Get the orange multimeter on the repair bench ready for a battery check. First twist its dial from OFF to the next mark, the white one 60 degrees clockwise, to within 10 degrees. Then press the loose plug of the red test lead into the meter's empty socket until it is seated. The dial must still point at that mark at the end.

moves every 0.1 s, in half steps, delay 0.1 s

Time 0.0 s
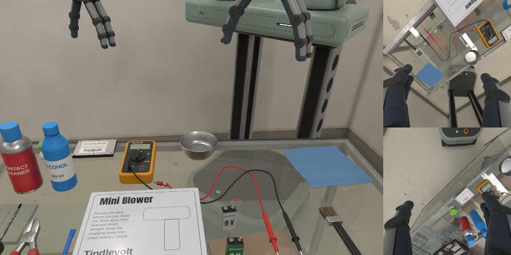C530 R434545448500600500577500436126t500425646i512574647m488574647e450487468 L530532384500600500423500564126t500575645i512426647m488426647e542476405

R500498500 L500498500
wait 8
L496498502t500499500i500501500m500501500
L474500509500498500500t500488500i500512500m500512500
L446502516500496500500i500512500m500512500
L425506521500492500500t500489500i500511500m500511500
L415510523500488500500t500493499i500511499m500511499
L415516523499484501500t500494500i500511500m500511500
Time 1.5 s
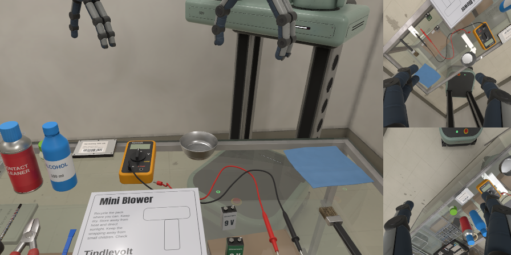C530 R434545448500600500577500436126t500425646i512574647m488574647e450487467 L523532386500600500422500562108t500563646i512438647m488438647e536476407

L415522523499480501500t500494500i500511500m500511500
L418526523499478501500t500494500i500512498m500512498
L418532523499474501500t500493500i500512495m500512495
L419536522499470501500t500492500i500512490m500512490
L422540522499468501500t500491500i500513486m500513486
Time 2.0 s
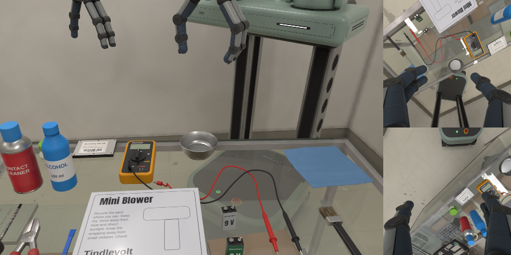C530 R434545448500600500577500437126t500425646i512574647m488574647e451487467 L505537390500600499413500550080t500554646i512456645m488456645e521480410

L426546520499468501500t500491496i500511489m500511489
L429550520499466501500t500491493i500510494m500510494
L430554518499466501500t500491489i500510498m500510498
L433558518499466501500t500488487i500512499m500512499
L437562516497466503500t500489490i500506499m500506499
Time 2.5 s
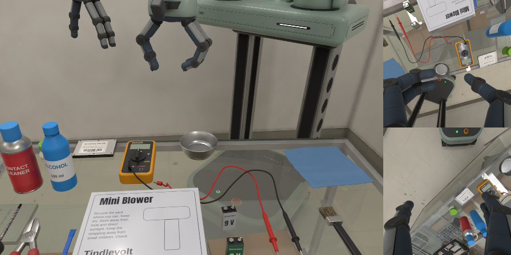C530 R434545448500600500577500436126t500425646i512574647m488574647e450487467 L489547394500600498404500528048t500539639i512474631m488474631e507489413

L441566515497468503500t500492495i500505500m500505500
L446568513499470501500t500494499
L448572513499474501500t500495500
L454574513499476501500t500492500
L458576511499480501500i500501500m500501500
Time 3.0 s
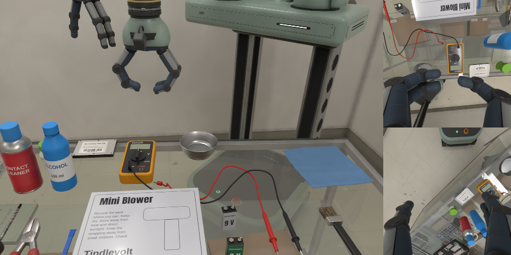C530 R434545448500600500577500436126t500425646i512574647m488574647e450487467 L477562397499600497400500505027t500526630i512482631m488482631e495501415

L464580508499486501500t500495500
L468582506501492501500t500499499i500502499m500502499
L476584503t500496497i500505498m500505498
L480584501t500498499i500502499m500502499
L487576499t500499501i500499501m500499501
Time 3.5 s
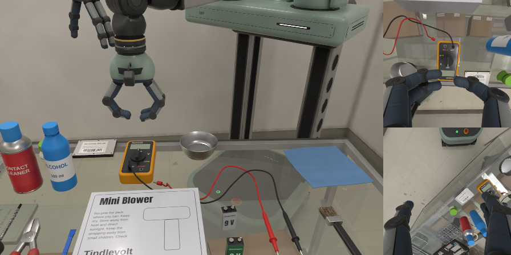C530 R434545448500600500577500436126t500425646i512574647m488574647e450487467 L469579398499600497400499495018t500519629i512484630m488484630e488516416

L492562500i500497501m500497501
L497540500
hold
hold
hold
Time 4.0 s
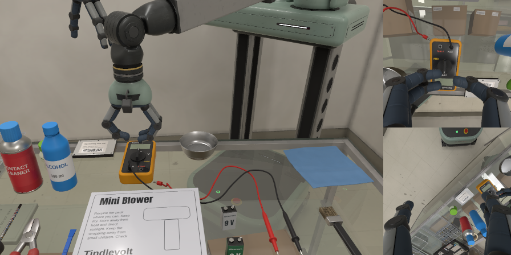C530 R434545448500600500577500436126t500425646i512574647m488574647e450487467 L467591398499600497400499495018t500518630i512483631m488483631e487526415

hold
hold
hold
L500496500
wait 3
L505520494
L511542488
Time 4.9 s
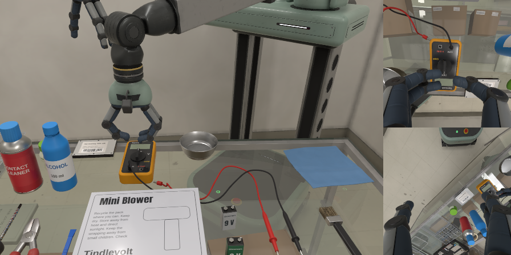C530 R434545448500600500577500436126t500425646i512574647m488574647e450487467 L467591398499600497400499495019t500518630i512483631m488483631e487526415

L511554488
L507548493
L504530498
L503514500
hold
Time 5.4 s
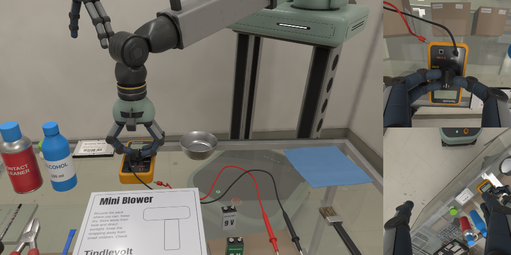C530 R434545448500600500577500436126t500425646i512574647m488574647e450487467 L468600396499600497400499495019t500518630i512483631m488483631e488534414

hold
hold
Lt500494500i500505500m500505500
hold
Li500505500m500505500
Lt500497500i500505500m500505500
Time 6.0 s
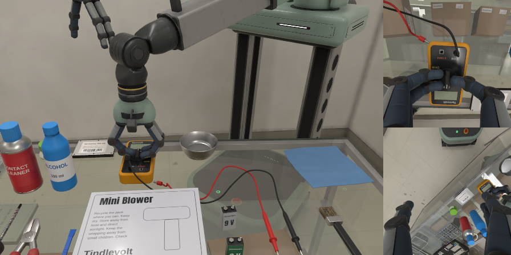C530 R434545448500600500577500437126t500425646i512574647m488574647e450487467 L469601396499600497400499495010t500514630i512486631m488486631e488534414

Lt500497500i500505500m500505500
Lt500497500i500505500m500505500
Lt500501500i500501500m500501500
Lt500498497i500502498m500502498
Lt500494495i500505496m500505496
Lt500492494i500507495m500507495
Li500506497m500506497
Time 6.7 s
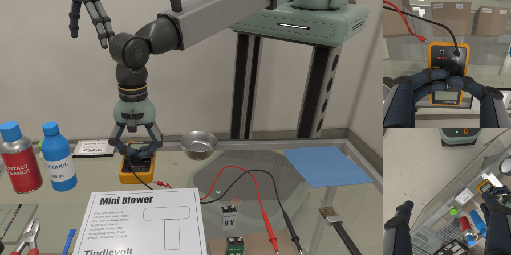C530 R434545448500600500577500437126t500425646i512574647m488574647e450487467 L469601396499600497400499495003t500511629i512491630m488491630e488534414

L500502500t500493496i500506497m500507497
L501506501500502500500
L501508501500514500500
L501506501500532500500
L500506500501554499500
L500506500501572499500
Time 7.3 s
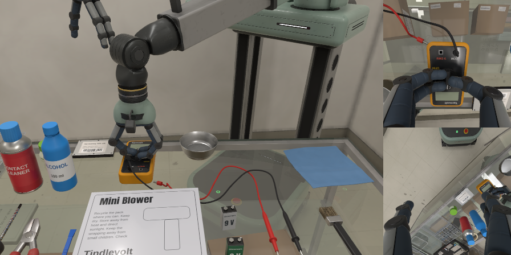C530 R434545449500600500577500437126t500425646i512574647m488574647e450487467 L469601396499600497400499502002t500511628i512491630m488492630e488535414

L500506500500586500500
L500506500500592500500
L500506500500594500500
L501506501500592500500
L501506501500580500500
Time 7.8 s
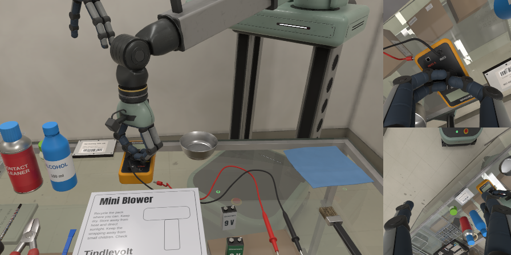C530 R434545449500600500577500436126t500425646i512574647m488574647e450487467 L469601396498600498418499557002t500511628i512491629m488492630e488535413

L501506501500564500500
L501506501500542500500
hold
hold
hold
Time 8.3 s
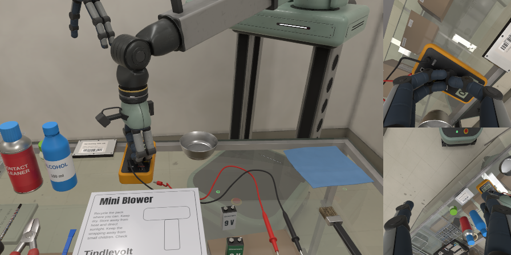C530 R434545449500600500577500436126t500425646i512574647m488574647e450487467 L468601396497600499448500585002t500511628i512491629m488492630e488535413

hold
L501500501t500495498i500505498m500505498
L501492501t500498499i500502499m500502499
L501470501501496499500t500501500i500499500m500499500
L504450501503488500500t500503500i500497500m500497500
L509442492501466501500t500505500i500495500m500495500
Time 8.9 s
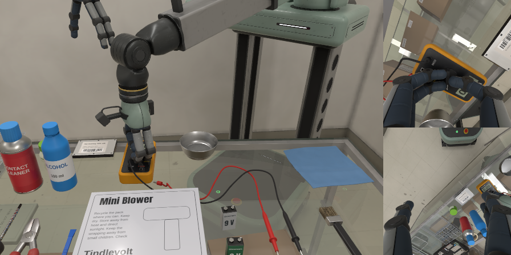C530 R434545448500600500577500437126t500425646i512574647m488574647e450487467 L469601396497600499449500586003t500511629i512491630m488491630e488534413

L516452485501442501500t500508500i500491500m500491500
L520472480501424501500t500506501
L520486478501416501500i500495501
L520494478501414501500m500497501
L519496479501414501500t500501500
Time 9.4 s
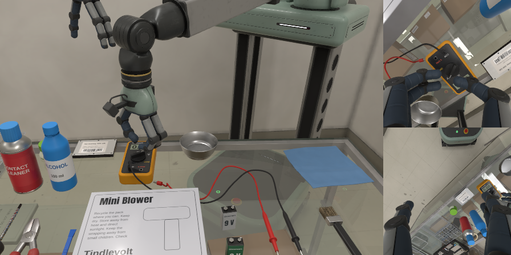C530 R434545448500600500577500436126t500425646i512574647m488574647e450487467 L472592393497600499419498559020t500519629i512482630m488482630e491527411

L519498479501414501500i500499500
L517498481500414503500
L520498480500414503500
L520498480499414504500
L521498479499416504500
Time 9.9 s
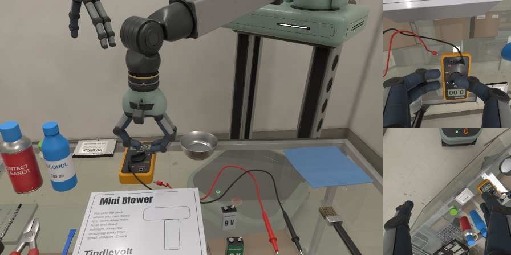C530 R434545448500600500577500436126t500425646i512574647m488574647e450487467 L475592389496600498400496500022t500520629i512481631m488481631e495526408

L521500476499416504500
L529506467499426504500
L533512460498438506500
L530526460499460504500
L521534470
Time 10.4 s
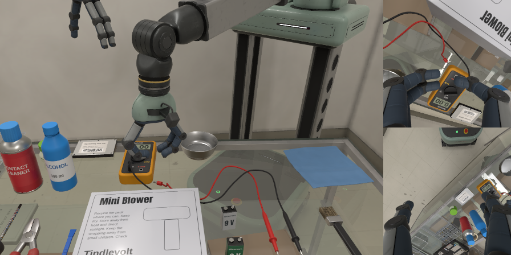C530 R434545448500600500577500437126t500425646i512574647m488574647e450487467 L481593383495600495416493446022t500520629i512481631m488481631e501527404

L510528482
hold
L501504499
hold
hold
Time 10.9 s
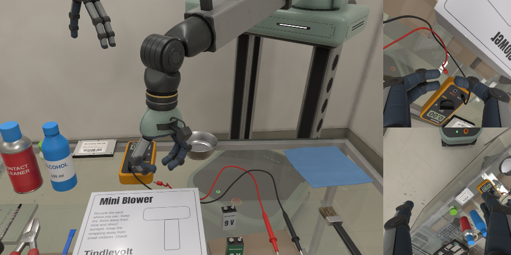C530 R434545448500600500577500436126t500425646i512574647m488574647e450487467 L483598379494600494421492439022t500520629i512481631m488481631e503532401

hold
L500516500
L500534500
L501548501501498499500
L501550501
L501542501
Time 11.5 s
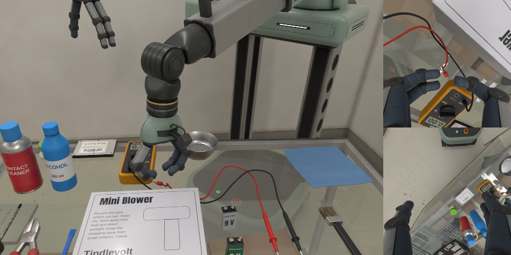C530 R434545448500600500577500437126t500425646i512574647m488574647e450487467 L483602379495600494421492439022t500520629i512481631m488481631e503536401

L500530500
L501518501
hold
hold
hold
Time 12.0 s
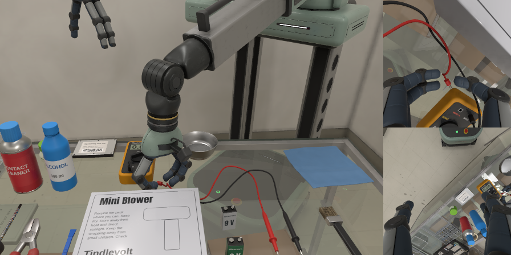C530 R434545448500600500577500436126t500425646i512574647m488574647e450487467 L484609379495600495421493439022t500520629i512481631m488481631e503541401

Lt500495500i500505500m500505500
hold
Li500505500m500505500
Lt500497500i500505500m500505500
Lt500497500i500505500m500505500
Li500505500m500505500
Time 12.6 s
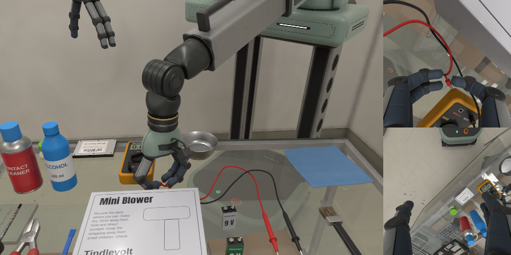C530 R434545448500600500577500436126t500425646i512574647m488574647e450487467 L484609379495600494421493439012t500515629i512486631m488486631e503541401

Lt500497500i500505500m500505500
Lt500496500i500505500m500505500
Lt500496500i500505500m500505500
Lt500501500i500505500m500501500
Li500506499m500500499
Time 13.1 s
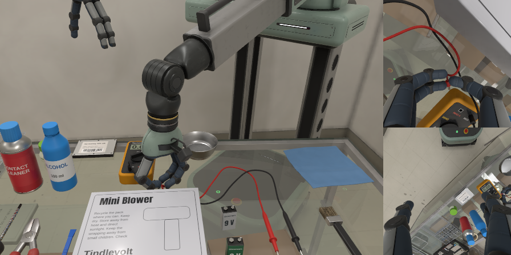C530 R434545448500600500577500436126t500425646i512574647m488574647e450487467 L484609379495600494421493439002t500512630i512492631m488492631e503541401

Li500506499
Lt500497499i500501499m500503499
Lt500495498i500500498m500504498
Lt500496499i500499499m500503499
hold
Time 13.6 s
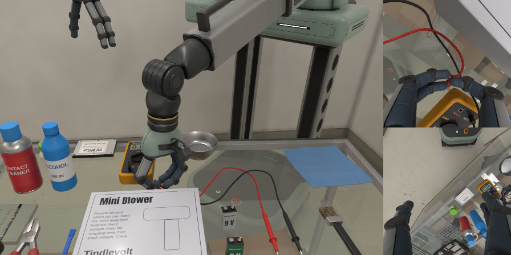C530 R434545448500600500577500436126t500425646i512574647m488574647e450487467 L484609379495600494421493439000t500512630i512496631m488493631e503541401

hold
L500492500
L500484500i500501499
L500476500
L500468500
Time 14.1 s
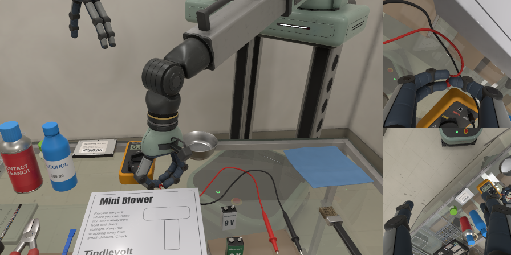C530 R434545448500600500577500436126t500425646i512574647m488574647e450487467 L484608379495600494421493439000t500512630i512496630m488493631e503540401

L500460500
L500456500
L500464500
hold
hold
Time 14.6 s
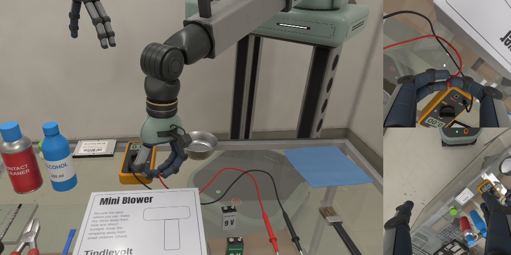C530 R434545448500600500577500436126t500425646i512574647m488574647e450487467 L484601379495600494421493439000t500512630i512496630m488493631e503534401

Lt500497498
Lm500504498
hold
L501490501497514503500t500495498i500502499m500505498
L501474501496536507500t500493496i500504498m500506497
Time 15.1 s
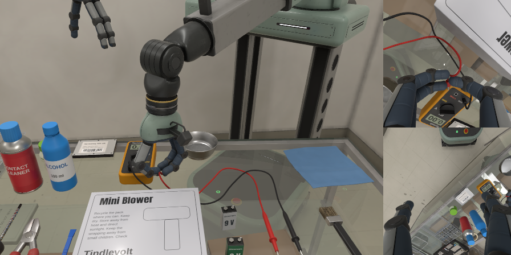C530 R434545448500600500577500436126t500425646i512574647m488574647e450487467 L484600379495600494421493439000t500512630i512496630m488493631e503533401

L501464501494556513500
L503462500491570519500i500504498m500507496
L503468500489576525500t500493496
L503474500485578529500i500504498m500508496
L501478501481578531500t500492495
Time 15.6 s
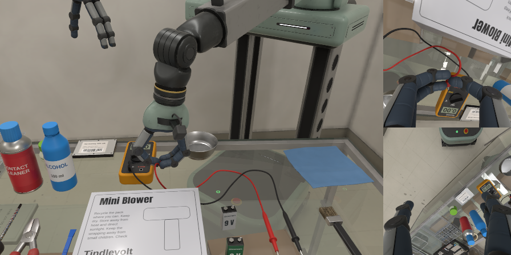C530 R434545448500600500577500437126t500425646i512574647m488574647e450487467 L483594379483598494406482472000t500511630i512498630m488493631e510529402

L500480503476578533500m500509495
L499482504472576531500i500504497
L496484504468574533500
L496486504464570535500
L493488505461568538500
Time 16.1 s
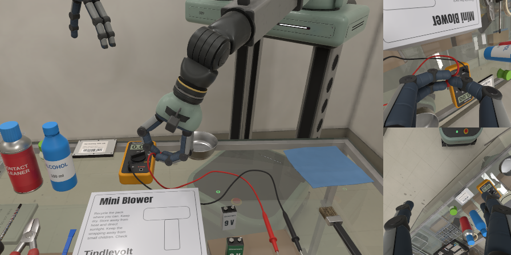C530 R434545448500600500577500436126t500425646i512574647m488574647e450487467 L483590379458590494413462530000t500511630i512499629m488493632e522530403

L493492505458566538500
L490494505455564538500
L489494506450560538500
L488496508446556540500
L488496508444552542500
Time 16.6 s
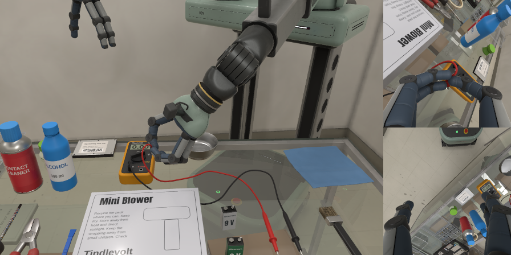C530 R434545448500600500577500436126t500425646i512574647m488574647e450487467 L480588380433574495450460577000t500511630i512499629m488493632e534536404

L488498508442548545500
L485498508440542546500
L482498508438538549500
L478502510442530553500
L471508514450524560500
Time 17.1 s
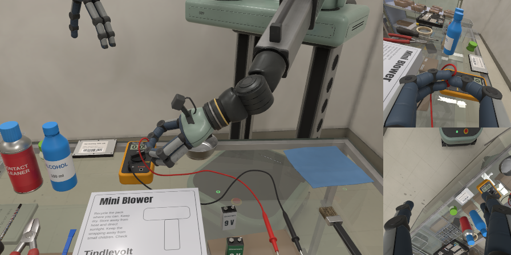C530 R434545448500600500577500436126t500425646i512574647m488574647e450487467 L476587382412547495489489599000t500511630i512499629m488493632e541549406

L472520513462514555500
L482532508477506541500
L492532503
hold
L500508500
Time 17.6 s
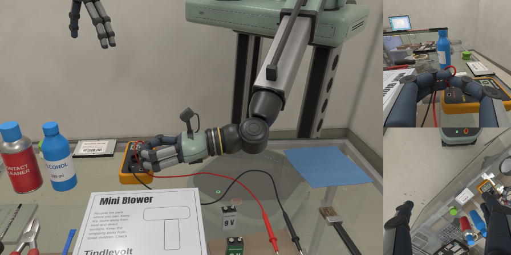C530 R434545448500600500577500437126t500425646i512574647m488574647e450487467 L472591384401515497499513599000t500511630i512499629m488493632e542570405

hold
hold
hold
L499506501497500497500
L499510504496500496500
L497514503
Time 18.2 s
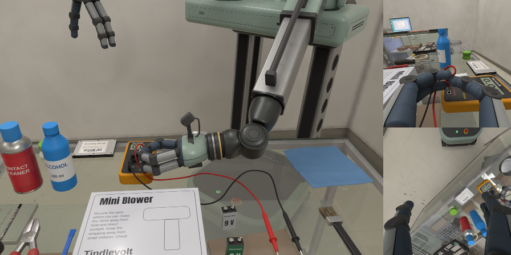C530 R434545448500600500577500436126t500425646i512574647m488574647e450487467 L471593384401514497499514599000t500511630i512499629m488493632e542571405

L497512503497500497500
L496510502
L496506502
L497504500
L497504500
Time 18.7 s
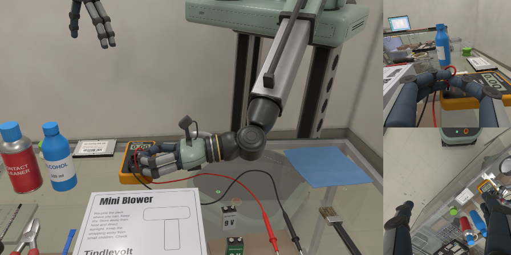C530 R434545448500600500577500436126t500425646i512574647m488574647e450487467 L471596385401516496499516599000t500511630i512499629m488493632e541573406

hold
hold
hold
L500498500
L500494500
L503494500
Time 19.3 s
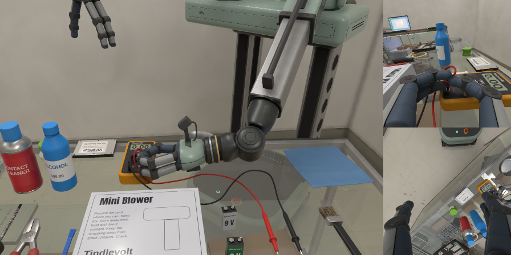C530 R435545448500600500577500437126t500425646i512574647m488574647e451487467 L470596385401516496499516599000t500510630i512499629m488493632e541573406

hold
L503498500
L501500501
L500504500
hold
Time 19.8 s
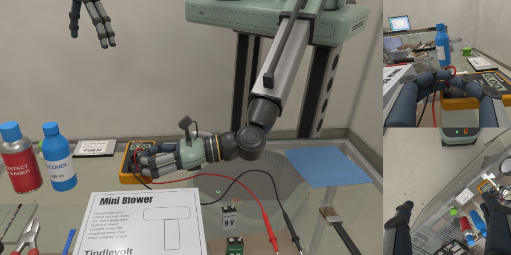C530 R434545448500600500577500436126t500425646i512574647m488574647e450487467 L471596384401516496499516599000t500510630i512499629m488493632e541573406

L500502500
hold
hold
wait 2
L499500501
hold
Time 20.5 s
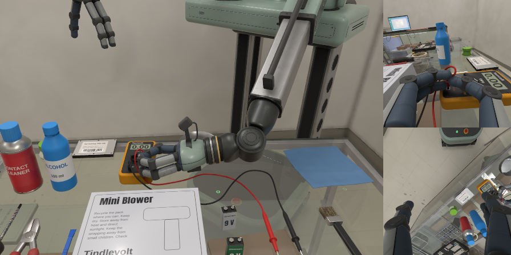C530 R434545448500600500577500437126t500425646i512574647m488574647e450487467 L471596384401516496499516599000t500510630i512499629m488493632e541573406

hold
L499504501
L500506503
L500508503
L499510501
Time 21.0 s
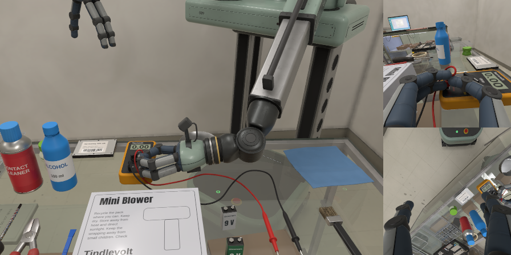C530 R434545448500600500577500437126t500425646i512574647m488574647e451487467 L471597385401516496499516599000t500510630i512499629m488493632e541574406

hold
hold
L499502501
L499498501
L499496501
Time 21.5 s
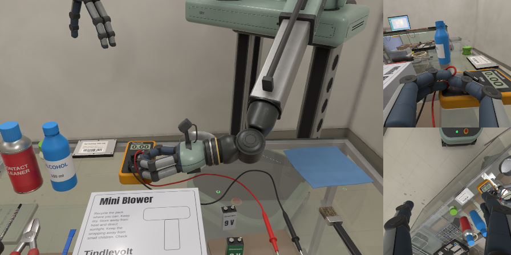C530 R435545449500600500577500436126t500425646i512574647m488574647e450487467 L471598385401516496499516599000t500510630i512499629m488492632e541575406

hold
hold
Li500502499m500508496
Lt500498497i500495500m500502497
Lt500503499i500489501m500495498
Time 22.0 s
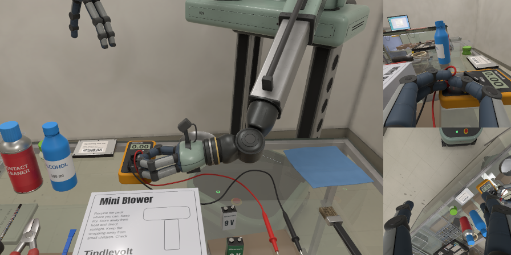C530 R434545448500600500577500436126t500425646i512574647m488574647e450487467 L470597385401516496499516599000t500510630i512499629m488492632e541574406

Lt500505500i500487502m500493499
Lt500506501m500493500
Lt500504501m500496501
hold
hold
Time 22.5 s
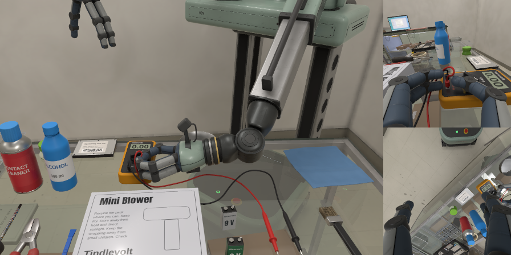C530 R434545448500600500577500436126t500425646i512574647m488574647e450487467 L470597385401516496499516599013t500516630i512486630m488485630e541574406

hold
L501498499501500501500t500499500
L501496499507500501500
L500494497514498502500
L498492496521498503500
L497492497523496504500
L497492497520496504500
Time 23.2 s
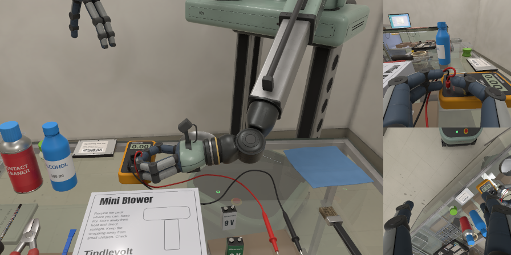C530 R434545448500600500577500437126t500425646i512574647m488574647e451487467 L470597384401515497498509600013t500515630i512486631m488485631e541574405

hold
hold
L500498500
Lt500501500
hold
Lt500495500i500505500m500505500
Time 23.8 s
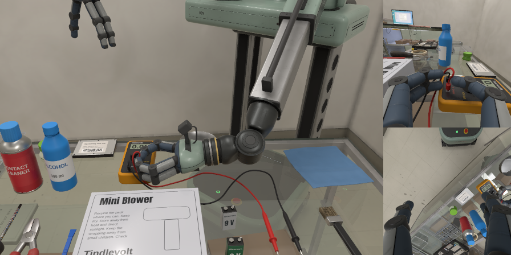C530 R434545448500600500577500436126t500425646i512574647m488574647e450487467 L470596384401513496496500600013t500516630i512486631m488485631e541575405

hold
Li500505500m500505500
Lt500496500i500505500m500505500
Lt500496500i500505500m500505500
Lt500496500i500505500m500505500
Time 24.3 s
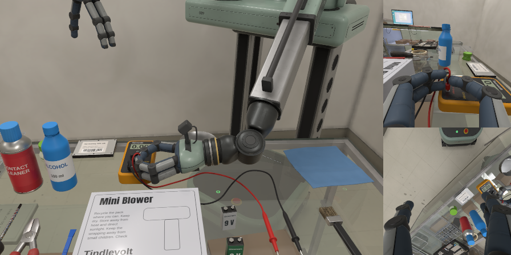C530 R434545448500600500577500436126t500425646i512574647m488574647e450487467 L470596384401513496496500600003t500511630i512491631m488491631e541575405

Lt500495499i500505500m500500499
Lt500495499i500506500
Lt500499499i500501499m500502499
Lt500497497i500503497m500506498
Lt500496497i500503497
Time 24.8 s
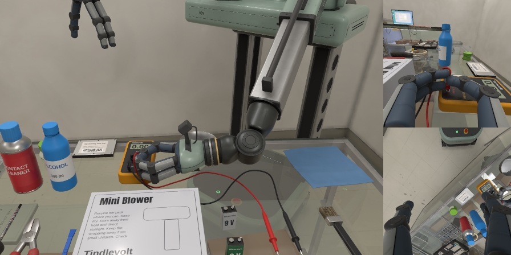C530 R434545448500600500577500437126t500425646i512574647m488574647e450487467 L470596384401514496496500600000t500508631i512496632m488491631e541575405

hold
hold
L501502501
L500506503
L500510503
L500514503
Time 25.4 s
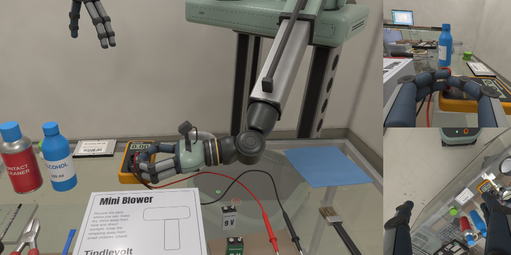C530 R434545448500600500577500436126t500425646i512574647m488574647e450487467 L470596384401513496496500600000t500507630i512496631m488493631e541575405

L499518504
L499518504
L499516504
hold
hold
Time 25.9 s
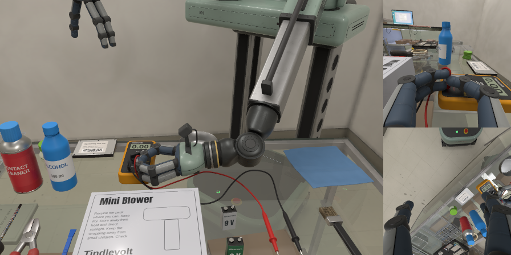C530 R435545449500600500577500437126t500425646i512574647m488574647e451487467 L470598384401513496496501600000t500507630i512496631m488493631e541576405

L499504504t500497498
L500496503t500504499i500496499m500498499
L502492504t500515501i500483500m500485500
L507488504t500523500i500476500m500482500
L523476501t500521501i500478500m500480500
L538466499i500485500
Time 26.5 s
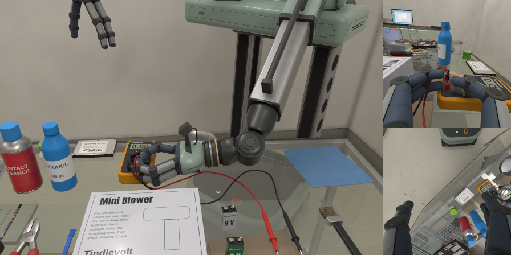C530 R434545448500600500577500436126t500425646i512574647m488574647e450487467 L470597385401514496496500600020t500520630i512483631m488482631e541575406

L554448500i500490500
L564430500i500496500
L564414500i500499500
L557408499t500500499i500501500
L544412499
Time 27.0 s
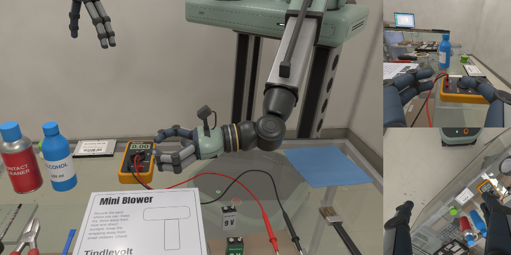C530 R434545448500600500577500436126t500425646i512574647m488574647e450487467 L481586385401514496496500600047t500533630i512468631m488469631e550565407

L534424498
L518448500
L508472500
hold
hold
